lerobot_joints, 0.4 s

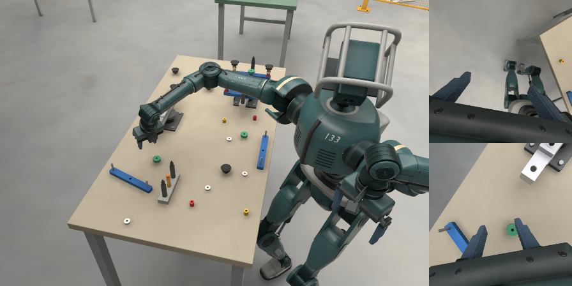R joints 99 59 -107 75 77 -87 -76, 521 -499 100, 1 -35 -94, -100 -4 0, 54. L joints 3 123 31 119 -45 99 -139, 289 300 344, 0 0 -100, 0 -100 0, 110. Torso joints 398. Base. Camera 858 547 1065, -40 -63 -67, -85 53 1
{"right_j1.pos": 99.0, "right_j2.pos": 58.8, "right_j3.pos": -107.4, "right_j4.pos": 74.8, "right_j5.pos": 77.3, "right_j6.pos": -86.7, "right_j7.pos": -75.7, "right_grip.pos": 49, "left_j1.pos": 2.6, "left_j2.pos": 122.8, "left_j3.pos": 31.4, "left_j4.pos": 118.9, "left_j5.pos": -44.5, "left_j6.pos": 98.9, "left_j7.pos": -138.6, "left_grip.pos": 100, "t1.pos": 398.5, "forward.pos": 0.0, "left.pos": 0.0, "turn_left.pos": 0.0}

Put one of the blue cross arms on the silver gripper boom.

{"right_j1.pos": 93.0, "right_j2.pos": 46.0, "right_j3.pos": -105.4, "right_j4.pos": 66.5, "right_j5.pos": 76.8, "right_j6.pos": -79.5, "right_j7.pos": -86.4, "right_grip.pos": 49, "left_j1.pos": 2.6, "left_j2.pos": 122.8, "left_j3.pos": 31.4, "left_j4.pos": 118.9, "left_j5.pos": -44.5, "left_j6.pos": 98.9, "left_j7.pos": -138.6, "left_grip.pos": 100, "t1.pos": 398.6, "forward.pos": -0.1, "left.pos": 0.0, "turn_left.pos": 0.0}
